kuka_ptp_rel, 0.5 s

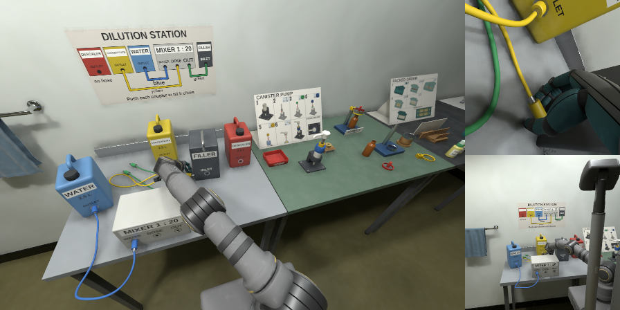R joints -35 65 -19 50 -29 48 53, 655 177 14, 0 -32 -95, 98 -21 7, 31, tips 13 18 104, 20 61 106, 6 62 105. Torso joints 497. Base. Camera 21 136 658, 73 -21 -65, -27 -96 0

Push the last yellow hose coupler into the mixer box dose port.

PTP_REL {A1 -0.06, A2 -0.02, A3 0.05, A4 -0.27, A5 0.04, A6 0.31, A7 -0.09}
GRIP(16.3)
SET_thumb({thumb_x 0.2, thumb_y 8.9, thumb_z -0.1})
SET_index({index_x -0.2, index_y -9.0, index_z -0.6})
SET_middle({middle_x -0.1, middle_y -7.3, middle_z 0.1})
